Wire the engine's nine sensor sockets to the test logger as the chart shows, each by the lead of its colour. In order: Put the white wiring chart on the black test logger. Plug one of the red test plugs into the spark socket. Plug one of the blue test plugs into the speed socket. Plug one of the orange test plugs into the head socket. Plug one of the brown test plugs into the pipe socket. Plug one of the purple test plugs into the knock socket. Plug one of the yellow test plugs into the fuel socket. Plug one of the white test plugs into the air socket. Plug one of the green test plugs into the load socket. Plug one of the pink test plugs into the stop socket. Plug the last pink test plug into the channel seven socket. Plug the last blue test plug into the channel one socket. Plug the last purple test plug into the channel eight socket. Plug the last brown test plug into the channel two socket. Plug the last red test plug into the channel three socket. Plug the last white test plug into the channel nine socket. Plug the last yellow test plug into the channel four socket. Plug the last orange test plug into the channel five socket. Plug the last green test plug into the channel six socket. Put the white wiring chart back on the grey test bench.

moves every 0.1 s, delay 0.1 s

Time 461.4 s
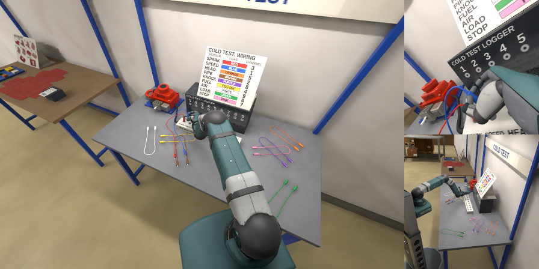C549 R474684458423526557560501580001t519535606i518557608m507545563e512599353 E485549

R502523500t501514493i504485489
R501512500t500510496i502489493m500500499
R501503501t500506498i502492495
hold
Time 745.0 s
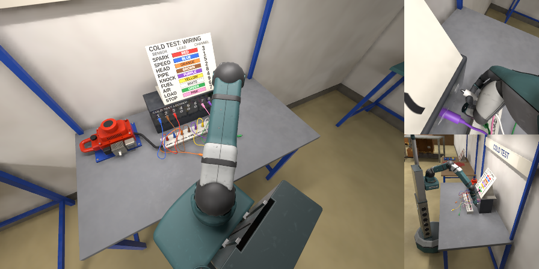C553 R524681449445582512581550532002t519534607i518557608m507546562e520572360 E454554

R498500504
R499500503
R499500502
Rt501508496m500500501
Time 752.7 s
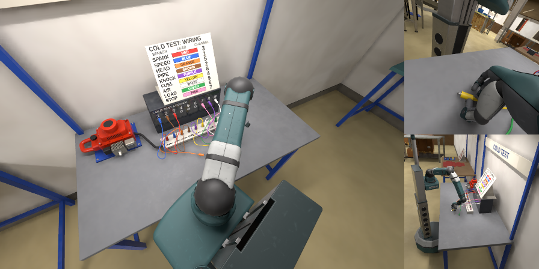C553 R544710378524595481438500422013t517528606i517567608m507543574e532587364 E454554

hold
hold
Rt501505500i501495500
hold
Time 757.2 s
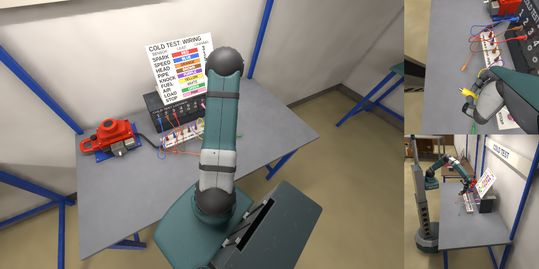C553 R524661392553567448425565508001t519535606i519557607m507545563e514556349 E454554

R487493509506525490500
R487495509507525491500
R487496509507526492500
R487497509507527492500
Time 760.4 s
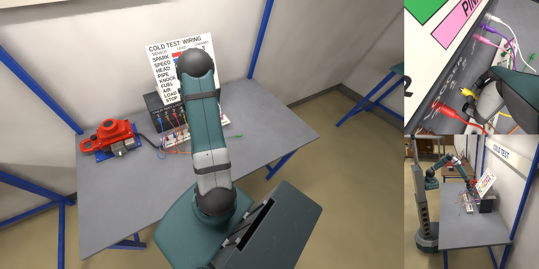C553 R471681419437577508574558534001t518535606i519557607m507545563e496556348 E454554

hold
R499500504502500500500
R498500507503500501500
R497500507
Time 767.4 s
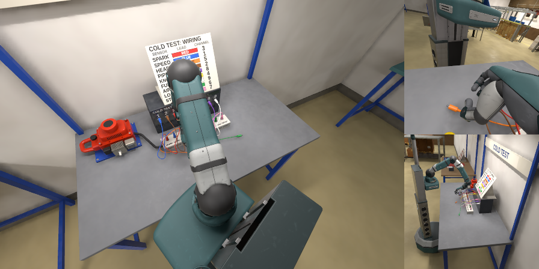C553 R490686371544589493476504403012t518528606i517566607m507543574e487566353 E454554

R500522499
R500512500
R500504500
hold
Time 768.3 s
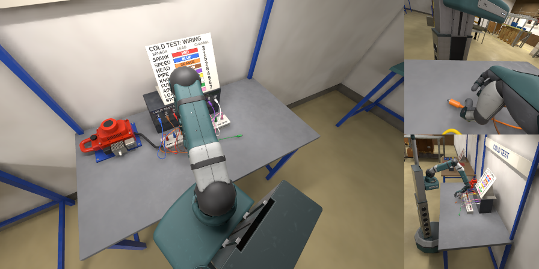C553 R493697370542590491477501403012t518528606i517566607m507543574e487575359 E454554

R511523500500504500500
R509523500501503500500
R506521499
R503517499500501500500
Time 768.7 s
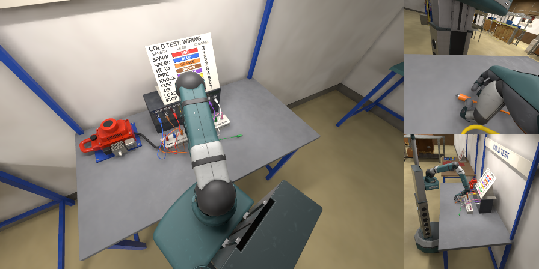C553 R497706370541590489471501404012t518528606i517566607m507543574e491582363 E454554

R500510500
hold
hold
Rt500504501i500496501
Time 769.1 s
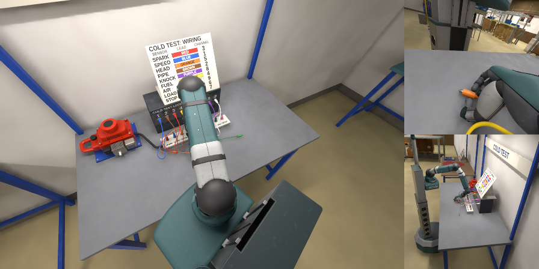C553 R498711370541590489471501404012t518528606i517566607m507543574e491586365 E454554

hold
Rt500504500i500496500
Rt500503500i501495500
Ri501495500
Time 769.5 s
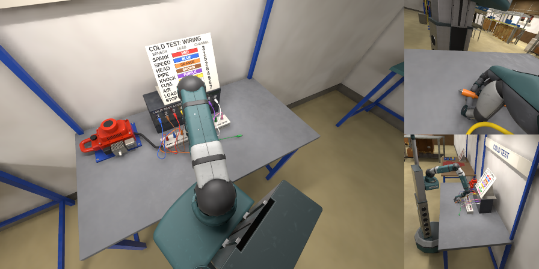C553 R498711370541590489471501404006t518532607i518562608m507543574e491586365 E454554

Rt500502500
Rt500498500i499500500
Rt500504497i501495497m500500499
Rt501511494i502490494m500500497
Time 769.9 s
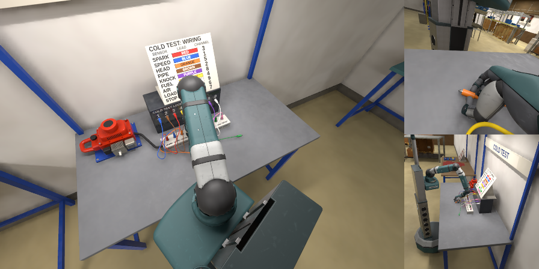C553 R498711370541590489471501404004t518532607i518559608m507543574e491586365 E454554

R500500500t502516491i503486491
R500498500t501510495i502491495m500500497
R500496500t501507497i501493498m500500497
R500494500t500506498i500494498m500500497
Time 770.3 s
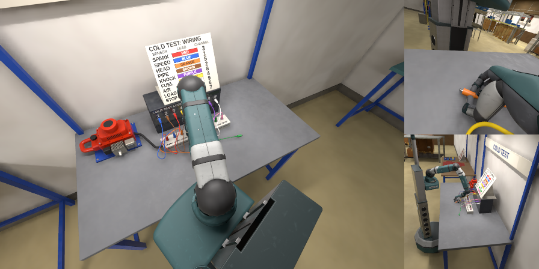C553 R498711370541590489471501404001t518534605i520557606m507543570e491586364 E454554

R500491500m500500497
R500488500m500500497
R500486500
R500487500m500500497
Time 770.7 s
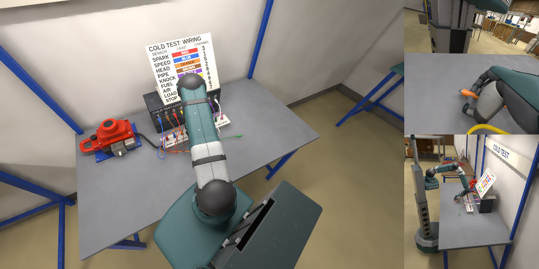C553 R498707370541590489471502404001t518534606i518557607m507544566e491583363 E454554

R500492500
hold
Rm500501498
R500500500
R500498500
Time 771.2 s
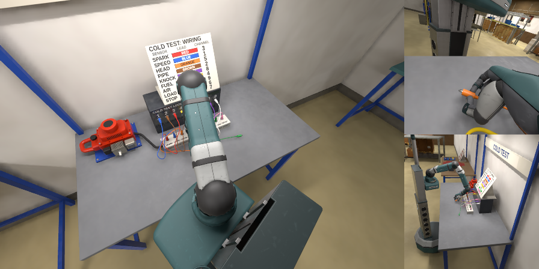C553 R498704370541590489471501404002t518534606i518557607m507544564e492580362 E454554

R500491500
R500482500
R500472501502503497500
R499465503504507494500
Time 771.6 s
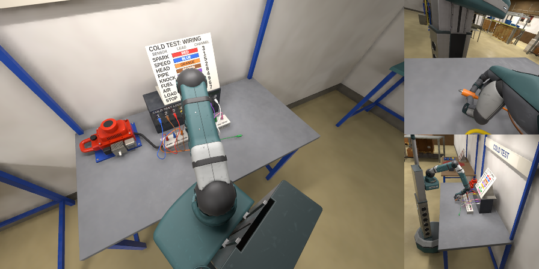C553 R498700370541590489471502404002t518534606i518557607m507545563e492577361 E454554

R497464507507512490500t501507496i501493497
R496466509509517487500t501509495i502491496
R496470510510520485500t501511494i502490494
R497473511511521486500t501512493i502488493
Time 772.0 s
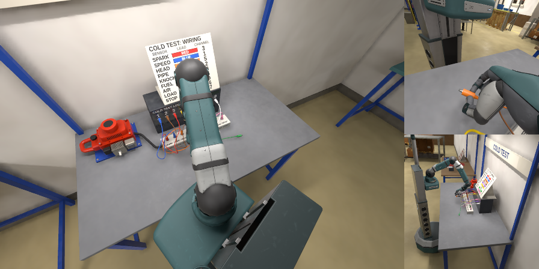C553 R497685373552585490456516412002t518534606i518557607m507545563e493565355 E454554

R498475511511521487500t502514492i503487492
R498476511510522487500t502516491i503486491
R497478511510523488500t502514493i502487493m500501500
R497480512510523489500t502513493i503488493
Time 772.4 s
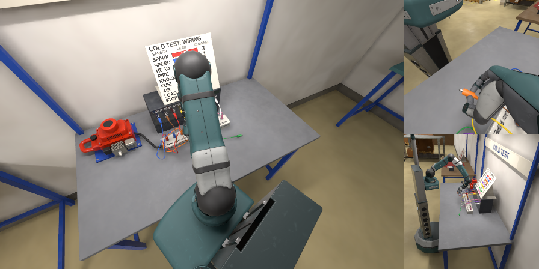C553 R497673377564575484437540434001t518535606i518557607m507545563e494558349 E454554

R498481512509523489500t501509496i501492496m500501499
R499483512509524490500t501506497i501494497
R498486512509524490500
R498488512509525491500m500500501
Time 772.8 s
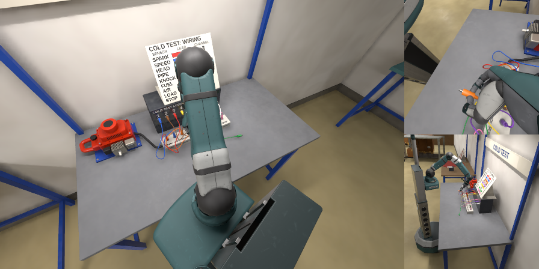C553 R496665381568568471427558465002t518534606i518557607m507546562e496554346 E454554

R498489512509525491500
R499490512510526492500
R499492511509526492500
R499494511509526493500t501507496i501493496
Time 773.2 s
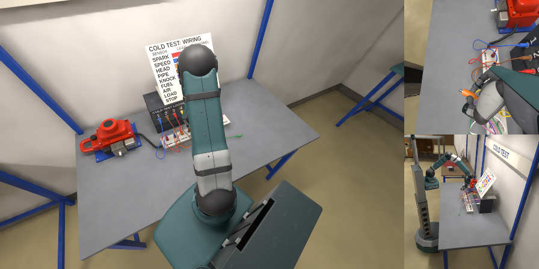C553 R495660386562564455429570502002t518534606i518557607m507546563e497552344 E454554

R499495512509527494500t501507497i501494497
R500496511509527494500t501507496i501493496
R500497511508527495500t501506497i501494497
R500498511508527496500t501507496i502493496
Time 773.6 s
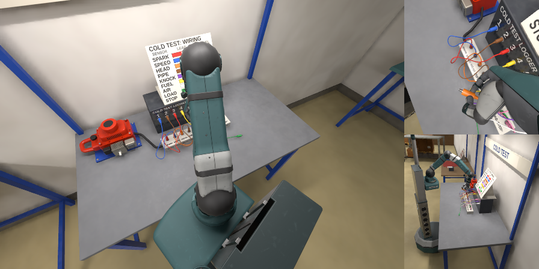C553 R494658390547565441444574537002t518534606i518557607m507546563e500550343 E454554

R500499511508527496500t500506497i501494497
R500500510508528497500t500507496i501493496
R500500510508528497500t501509495i501491495
R500500510508528498500t501511494i502490494
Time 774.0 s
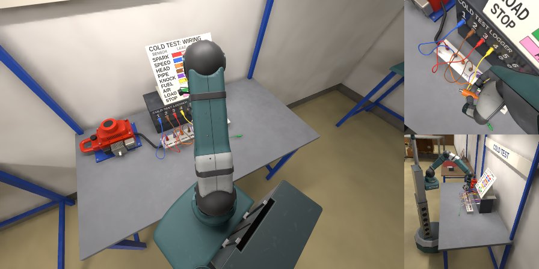C553 R493657395525570434470571564002t518534606i518557607m507546563e502549341 E454554

R500500510508528499500t502512494i503488494
R500501509507528499500t501511495i502490495
R500502508507528500500t501512493i500488493
R500502509507528501500t502511494i496490494
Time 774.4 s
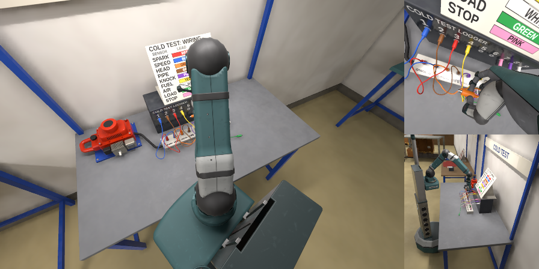C553 R492658399499577436502564577002t518534606i524556607m507546563e503547339 E454554

R500502509508528501500t503513493i498489493
R500502508508527502500t504514492i497488492
R500503507507527503500t504516491i502486491
R499504508507527503500
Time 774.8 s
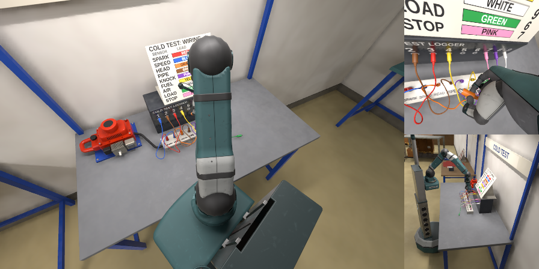C553 R491659403474583451533555576002t518534606i519557607m507546563e504545337 E454554

R499505508507526504500
R499506507507526505500
R500506507507526505500
R499507507507526506500
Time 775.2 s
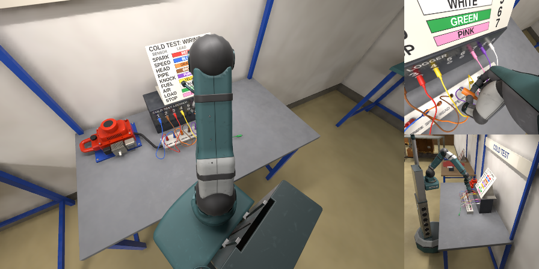C553 R490661407456585470555551566002t519535606i519557607m507546563e505543335 E454554

R499508508507527507500
R498511509507526508500
R496519513506523508500
R493527516505518507500
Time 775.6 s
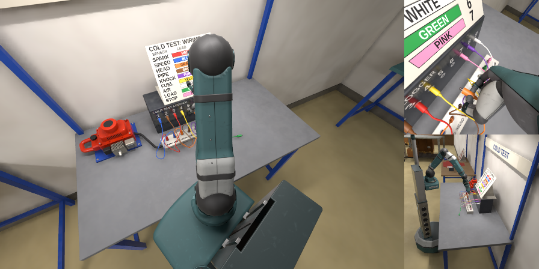C553 R488665413441581503574552542002t520535606i519557607m507546563e505544335 E454554

R491531520503510504500t501514493i503488493
R490531521502502502500t501515492i503486492
R491523520i503486491
R493513516500499500500
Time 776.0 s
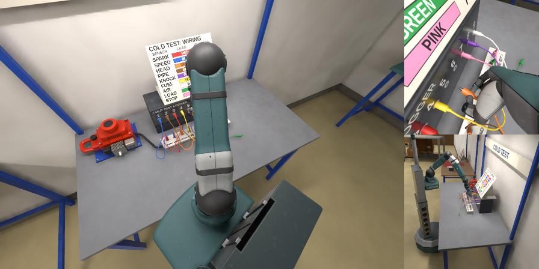C553 R484677421437576517576556532002t519535606i518557607m507546563e502552345 E454554

R496505509500499500500
Rt501513493i503487492
Rt500509496i501491495m500500499
Rt499506498i501494497
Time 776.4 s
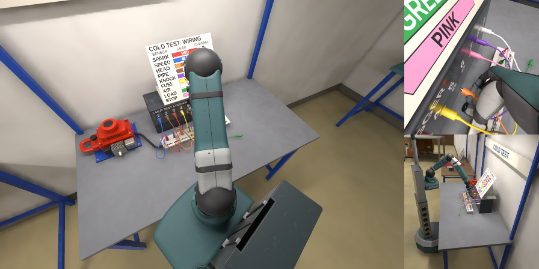C553 R482681425437576516576556533002t519535606i518557607m507546563e501557349 E454554

Rt500506497
R499500503500497499500
R497500505500494498500
R496500506500495498500
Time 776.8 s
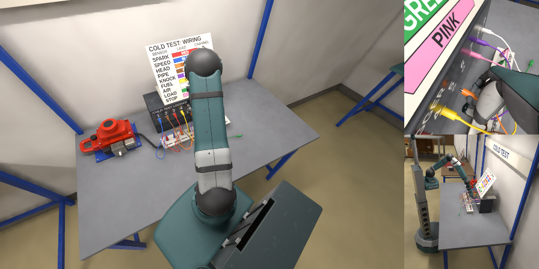C553 R482680426437576515576555535002t519534606i518557608m507546562e501557350 E454554

R497499505
R498500504
R498500503500500500500
hold
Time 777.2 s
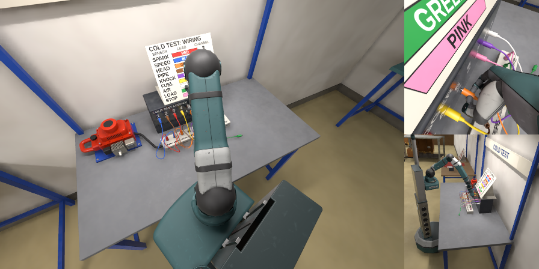C553 R481681428438577512575554538002t519534606i518557608m507546562e500558350 E454554

Rt500507497i501493496m500499501
R500500501t501509496i502491495
Rt501511495i502490494
Rt501513493i503488492
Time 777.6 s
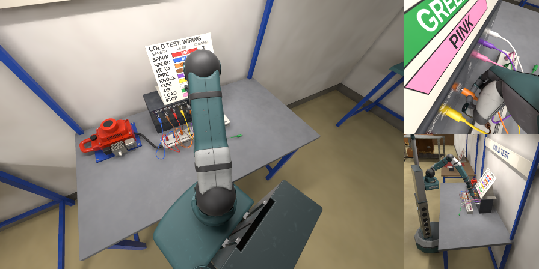C553 R480680428438577512575554538002t519534606i519557607m507545563e500558351 E454554

Rt501515492i503486491
R500499502
R499498503
R499498504
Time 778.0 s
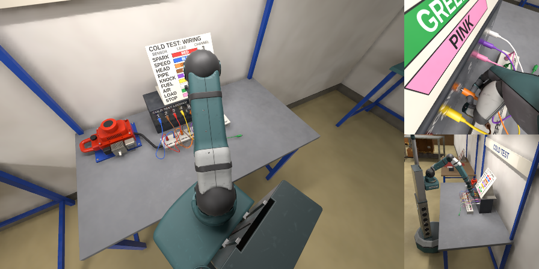C553 R480680428438577512575554538001t518535606i519557607m507545563e500558351 E454554

R499498505
R498498505
R497498506
R496498506
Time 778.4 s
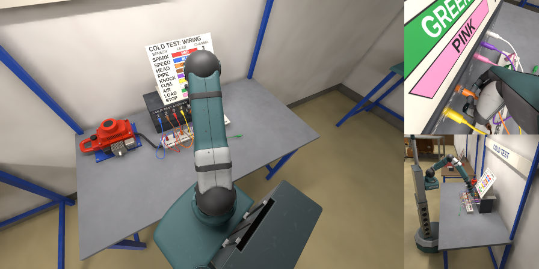C553 R480680429438577512575554538001t518535606i518557607m507545563e500559351 E454554

R496498507501499500500
R496499507
hold
hold
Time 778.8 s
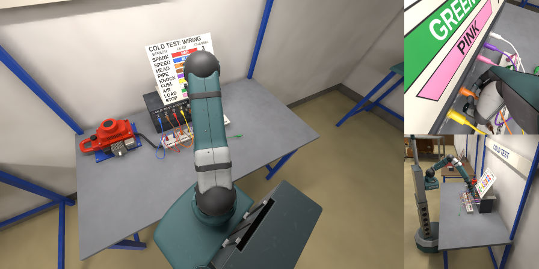C553 R479680431438577512575554538001t517535605i518557608m507545563e499559352 E454554

R499499502t502511495i502488493
R500499499t501504499i501496498
R500499499500500500500t500499500i500501500
R501498499t500497500i500503500
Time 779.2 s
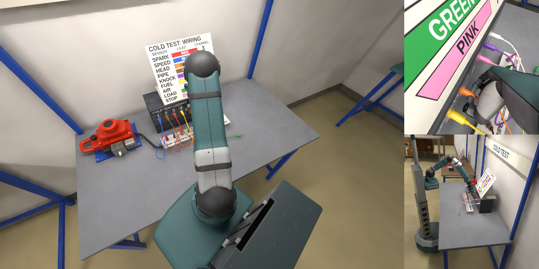C553 R480680430438577513575554538001t518535606i518558608m507545563e500559351 E454554

R506493496500501500500t499495500i499504500
R512486493500502500500t499492500i499507499m500499505
R516474491500502500500t500495501m500498507
R518465491500502499500m500498508
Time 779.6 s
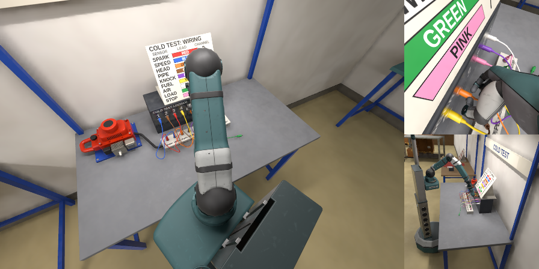C553 R482678429438577513575554537007t517531606i518562608m507545563e501556348 E454554

R523467492501497497500i500501500m499500506
R529477494503491495500m499501504
R535490495505485492500m500501503
R538501494506481489500
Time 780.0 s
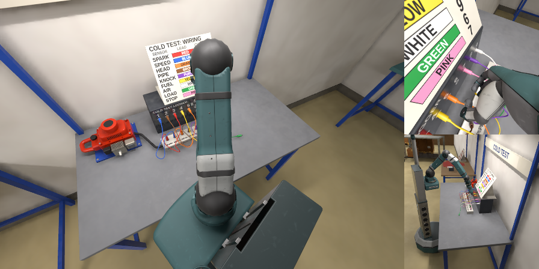C553 R492664425440579513576550542012t518527607i517567607m506543572e506547340 E454554

R539505493506479487500m500500501
R539505492507479486500
R539505491506480485500
R539505491505480484500
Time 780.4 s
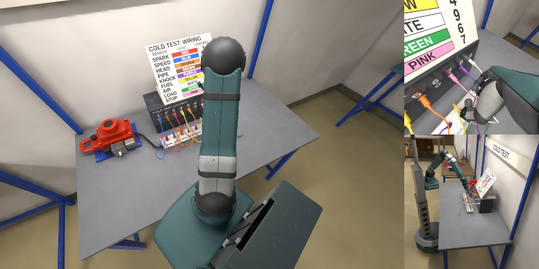C553 R509665422453588505567532567013t518527607i517567607m506543574e512546338 E454554

R539506491505480483500
R540507489504480482500
R539507488503480481500
R537508488503480481500
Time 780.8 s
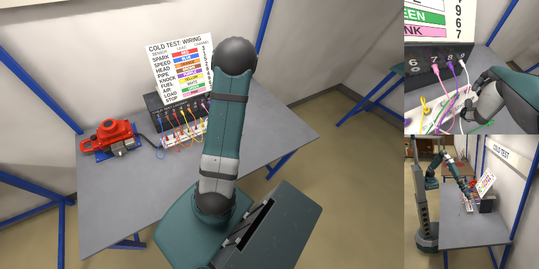C553 R524668419472596501552514585013t518527607i517567607m506543574e518545337 E454554

R535511488502482481500
R534512488502483481500
R532514486501483481500
R530516485500484481500
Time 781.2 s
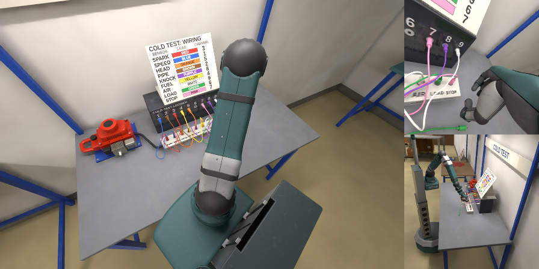C553 R542672413503600501524498597013t518527607i517567607m506543574e524546337 E454554

R529521484500485481500
R529524484500485481500
R524529485499488483500
R517532489499492488500
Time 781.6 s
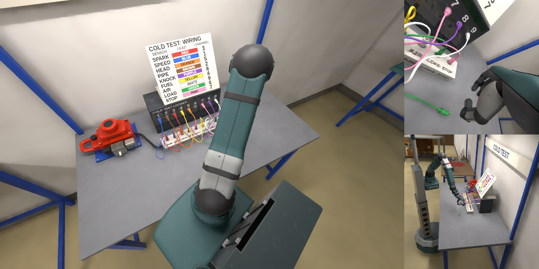C553 R555681407530595505500495600013t518527607i517567607m506543574e530551341 E454554

R509529494499496493500
R504522498
R501512499
R500504500500500500500
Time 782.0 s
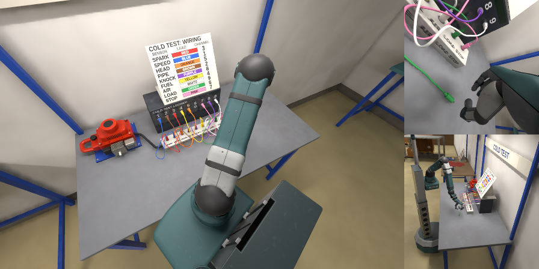C553 R560693404540591507492496600013t518527607i517567607m506543574e535560347 E454554

R500500500
hold
R500501500501499499500
R500506500502494493500
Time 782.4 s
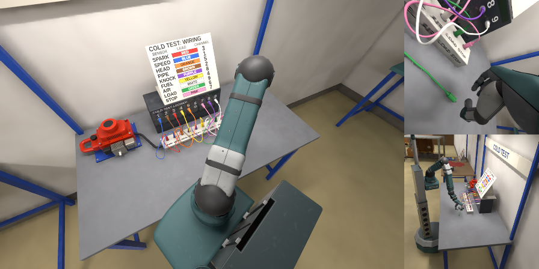C553 R560694404540591507492496600013t518527607i517567607m506543574e535561348 E454554

R499512500504489486500
R499517501506486481500
R500520501506485478500
R500522501506486478500
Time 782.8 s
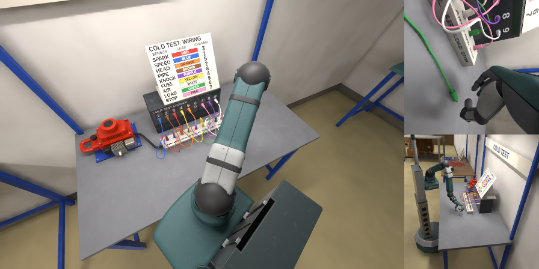C553 R561699405557580521474494596013t518527607i517567607m506543574e536567353 E454554

R500524501505488479500
R499523500504493486500
R499519500502497494500
R500511500
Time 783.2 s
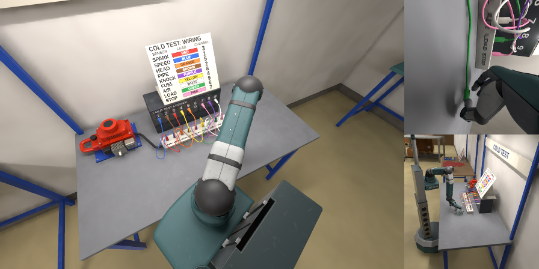C553 R561708405570562535459496591013t518527607i517567607m506543574e538583360 E454554

hold
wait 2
Rt501505500i500496500
hold
Rt501504500i501496500
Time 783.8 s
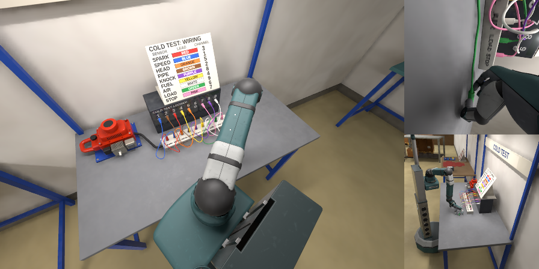C553 R561709406571562535459496591012t517528606i517566607m506543574e538587361 E454554

Rt501502500i501495500
hold
Rt501498500i500495500
Rt500496500i500495500
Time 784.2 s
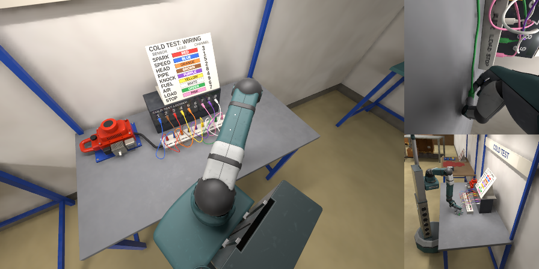C553 R561709406571562535459496591005t517532606i518561608m506543574e538586361 E454554

Rt501501499i500498499
Rt501509497i501493496m500500498
Rt502516493i502488492m500500497
Rm500500497
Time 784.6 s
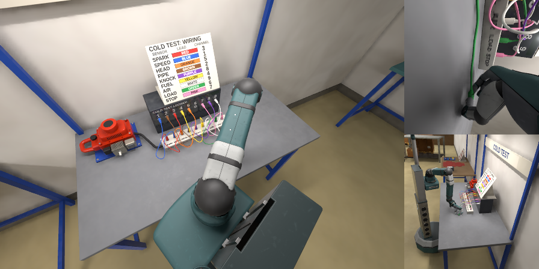C553 R561709406571562535459496591004t517532606i519557607m506543574e538587361 E454554

Rt502514493m500500497
Ri498488492m500500497
Rt503513493m500500497
Rm500500497
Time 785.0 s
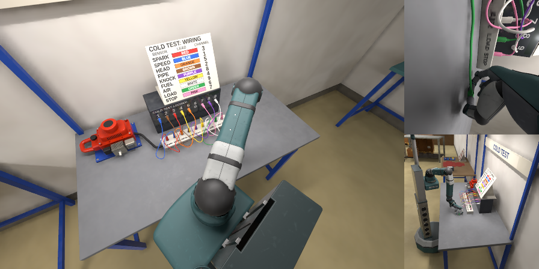C553 R561708406570562535459495591001t516534606i524557607m506543570e538586361 E454554

hold
R501502500m500500497
R501501500
R501499500m500500497
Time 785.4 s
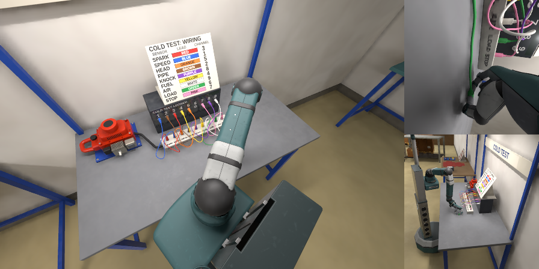C553 R561709406570562535459496591002t518534606i522558607m506543566e538586362 E454554

R501497500
R501493500t503512493i500488493m500501498
R500489500t502508495i498492495
R500487500t502504497i499495497m500501499
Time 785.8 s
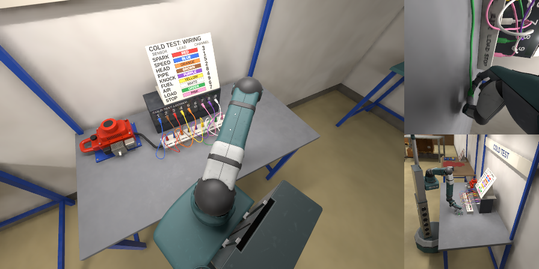C553 R561708405571562535459496591002t518534606i521558607m506544563e538585361 E454554

R500486500m500501499
R500489500
R500495500
hold
